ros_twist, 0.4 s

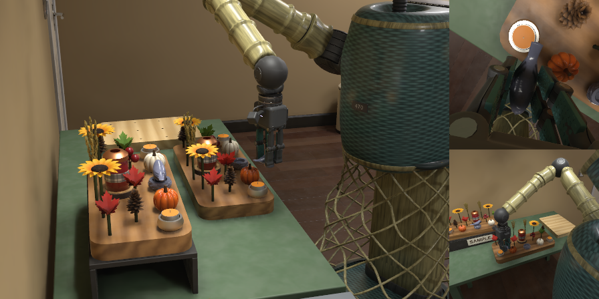R 584 13 144, 0 0 -100, -12 -99 0, 30. Camera 1636 1154 746, -58 -73 -35, -79 62 0

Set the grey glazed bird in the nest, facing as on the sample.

twist: {linear: {x: -0.046, y: -0.093, z: 0.001}, angular: {x: 0.00, y: 0.00, z: 0.72}}
gripper: {position: 0.024}
